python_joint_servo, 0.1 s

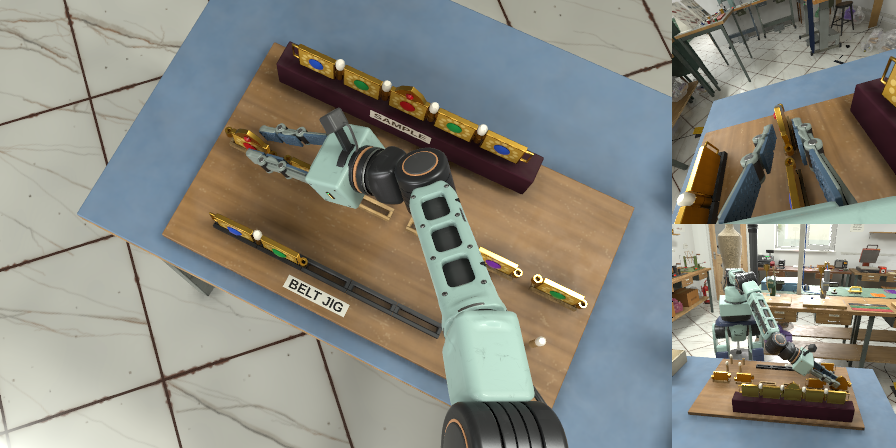R joints -5 79 11 46 63 46 72, 767 335 69, 29 80 -53, 94 -34 -1, 28. Torso joints 436. Base. Camera 408 189 1039, 25 3 -97, 12 -99 0
arm.servo_j([-0.090, 1.375, 0.201, 0.809, 1.093, 0.794, 1.261])
arm.gripper.move(0.028)
torso.move(0.436)
base.move(0.000, 0.000, 0.000)

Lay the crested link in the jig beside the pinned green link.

arm.servo_j([-0.091, 1.388, 0.200, 0.797, 1.092, 0.795, 1.260])
arm.gripper.move(0.025)
